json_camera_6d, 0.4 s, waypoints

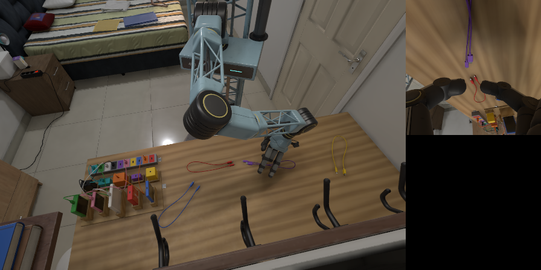R 311 95 1007, -38 56 74, -16 75 -64, 22, tips 0 -24 157, 30 125 157, 0 21 160, -30 125 157. Camera 1016, -4 -58 -81
{"arm": {"position": [0.311, 0.095, 1.007], "rotation": [0.913, 0.360, 0.191, -0.160, 0.748, -0.644], "gripper": 0.022, "thumb": [0.000, -0.024, 0.157], "index": [0.030, 0.125, 0.157], "middle": [0.000, 0.021, 0.160], "ring": [-0.030, 0.125, 0.157]}}

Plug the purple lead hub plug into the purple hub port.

{"arm": {"position": [0.257, 0.124, 1.074], "rotation": [0.886, 0.389, 0.253, -0.136, 0.739, -0.659], "gripper": 0.022, "thumb": [0.000, -0.024, 0.157], "index": [0.030, 0.126, 0.157], "middle": [0.000, 0.021, 0.160], "ring": [-0.030, 0.125, 0.156]}}
